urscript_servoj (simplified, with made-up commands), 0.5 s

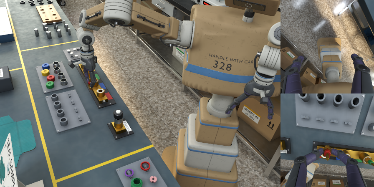R joints -49 146 -88 111 54 21 -102, 107 -628 102, 0 0 -100, -76 -65 0, 16, tips 0 -17 145, 0 16 146. L joints 121 -2 -89 105 -81 29 -70, 282 32 193, 0 0 -100, 0 -100 0, 126, tips 0 75 146, 0 -74 147. Torso joints 501. Base. Camera 1032 -276 828, -77 -10 -63, -16 99 4
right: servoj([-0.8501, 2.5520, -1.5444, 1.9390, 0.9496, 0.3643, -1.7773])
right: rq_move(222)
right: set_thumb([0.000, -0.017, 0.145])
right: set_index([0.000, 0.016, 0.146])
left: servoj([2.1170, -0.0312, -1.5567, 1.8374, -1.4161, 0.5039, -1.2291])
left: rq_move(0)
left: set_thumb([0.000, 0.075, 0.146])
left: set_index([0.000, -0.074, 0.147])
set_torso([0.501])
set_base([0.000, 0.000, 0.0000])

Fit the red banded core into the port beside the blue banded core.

right: servoj([-1.1646, 2.5591, -1.6826, 2.1128, 1.3223, 0.2182, -2.7554])
right: rq_move(252)
right: set_thumb([0.000, -0.003, 0.140])
right: set_index([0.000, -0.007, 0.135])
left: servoj([2.1175, -0.0308, -1.5551, 1.8396, -1.4160, 0.5034, -1.2267])
